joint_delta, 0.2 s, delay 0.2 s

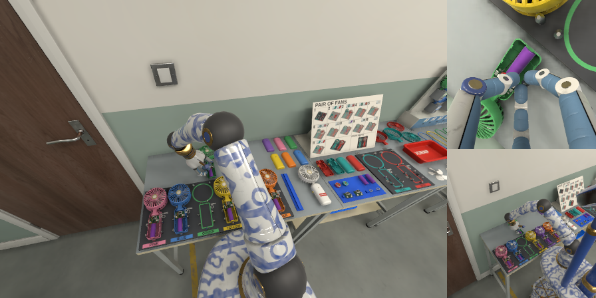R joints -14 46 15 89 -40 60 -45, 562 113 38, 5 -40 -92, -8 91 -40, 8, tips 0 -11 145, 12 6 146, -11 6 147. Torso joints 504. Base. Camera 41 135 731, 67 -14 -73, -20 -98 0

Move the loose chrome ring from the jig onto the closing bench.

R500503498502499495503497t500500500i498500500m502499499 B500500500
